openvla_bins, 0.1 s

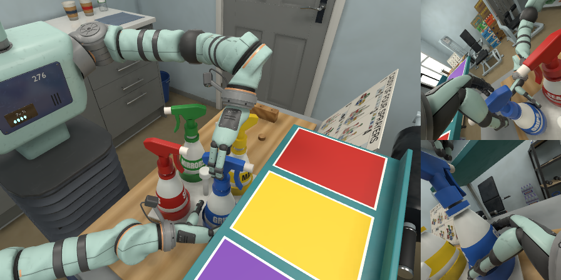R 17 178 606, 57 -33 75, 81 38 -45, 81, tips 13 -11 103, 20 89 104, 5 89 105. L 24 44 506, 1 75 66, 33 -62 71, 56, tips 13 -5 105, 20 -73 105, 5 -73 105. Base. Camera 607, -2 -76 -66

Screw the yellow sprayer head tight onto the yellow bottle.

120 133 118 128 128 128 255 128 128 128 128 128 128 128 128 128 128 128 128 128 128 128 176 128 128 128 128 128 128 128 128 128 128 128 128
